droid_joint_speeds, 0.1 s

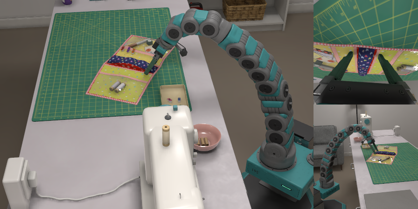R joints 78 6 -9 9 15 32 8, 332 -512 920, 15 -46 -88, 95 32 0, 80. Torso joints 214. Camera 1549 587 1975, -59 -52 -61, -65 76 -2

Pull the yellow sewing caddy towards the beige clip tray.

[0.01, 0.03, -0.02, -0.06, -0.02, 0.09, 0.13, 0.00, 0.000]
